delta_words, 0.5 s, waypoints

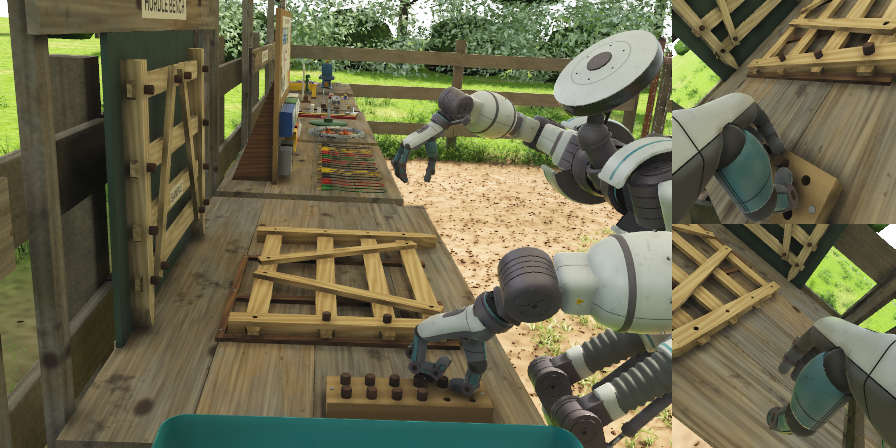R 267 429 1970, 1 100 0, -98 1 -19, 52, tips 21 22 153, 30 94 155, 5 94 155. L 200 556 950, -2 100 1, 85 3 -53, 12, tips 24 -35 133, 26 -80 135, 9 -55 92. Base. Camera 588, 1 29 96, 100 -5 0

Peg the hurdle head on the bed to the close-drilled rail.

R right 0 close 1t500500500i500500500m500500500 L right 0 close 10t500495500i501509500m500500500 B500500500
